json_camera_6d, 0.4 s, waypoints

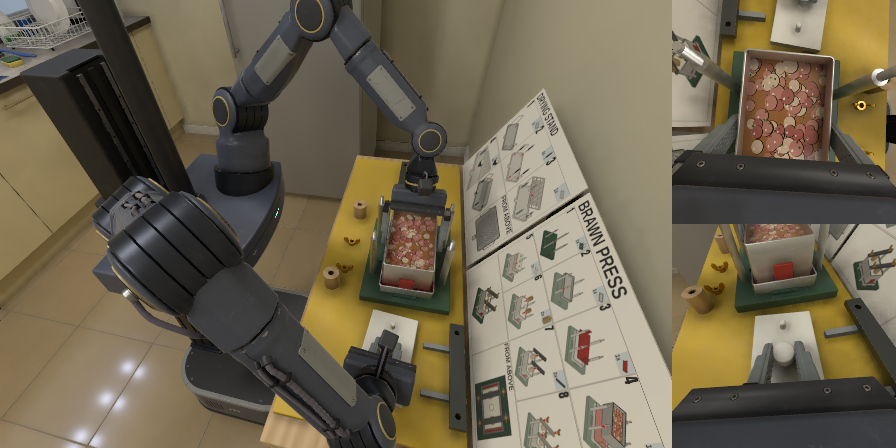R 96 230 646, 29 -13 95, 94 20 -26, 27. L 168 39 769, -7 94 34, -97 -14 20, 110. Base. Camera 665, -5 -71 -70
{"right": {"position": [0.096, 0.230, 0.646], "rotation": [0.154, -0.972, -0.176, 0.945, 0.197, -0.261], "gripper": 0.027}, "left": {"position": [0.168, 0.039, 0.769], "rotation": [-0.235, 0.321, -0.917, -0.970, -0.141, 0.199], "gripper": 0.110}, "base": [0.000, 0.000, 0.000]}

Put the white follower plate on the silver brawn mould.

{"right": {"position": [0.104, 0.177, 0.613], "rotation": [0.155, -0.973, -0.173, 0.945, 0.197, -0.259], "gripper": 0.000}, "left": {"position": [0.160, 0.002, 0.744], "rotation": [-0.236, 0.321, -0.917, -0.970, -0.142, 0.200], "gripper": 0.110}, "base": [0.000, 0.000, 0.000]}
